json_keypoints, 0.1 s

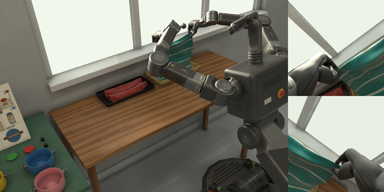R 671 -126 253, 34 0 -94, 94 0 34, 0, tips 15 41 123, 16 55 124, 7 45 63, -11 43 56, -22 42 51. L 674 132 249, 27 0 -96, -96 0 -27, 0, tips 16 -40 123, 16 -55 124, 7 -45 63, -10 -43 56, -22 -42 51. Base. Camera -628 1077 937, 71 -44 -55, -56 -83 -6
{"right": {"points": [629.3, -126.6, 365.8, 661.2, -126.5, 249.7, 680.0, -126.5, 256.6], "thumb": [15.3, 40.7, 123.2], "index": [16.3, 55.2, 124.5], "middle": [6.6, 45.2, 62.7], "ring": [-10.5, 43.1, 55.7], "little": [-22.1, 41.6, 50.7]}, "left": {"points": [641.0, 132.1, 364.8, 664.3, 131.7, 246.7, 683.5, 131.8, 252.2], "thumb": [15.6, -39.8, 123.0], "index": [16.4, -54.7, 123.9], "middle": [6.6, -44.9, 63.1], "ring": [-10.1, -42.7, 55.7], "little": [-21.9, -41.6, 50.6]}, "base": [0.0, 0.0, 0.000]}

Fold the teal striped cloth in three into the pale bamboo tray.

{"right": {"points": [622.3, -126.5, 374.6, 654.0, -126.3, 258.5, 672.9, -126.3, 265.4], "thumb": [16.7, 49.6, 120.2], "index": [17.7, 45.4, 120.6], "middle": [6.5, 44.8, 63.2], "ring": [-10.7, 43.5, 55.6], "little": [-21.5, 41.3, 51.3]}, "left": {"points": [634.4, 131.3, 366.4, 658.5, 131.2, 248.4, 677.8, 131.2, 254.0], "thumb": [16.4, -48.9, 119.6], "index": [17.4, -47.4, 121.3], "middle": [6.5, -44.9, 62.9], "ring": [-10.3, -43.0, 55.4], "little": [-21.3, -41.2, 51.2]}}
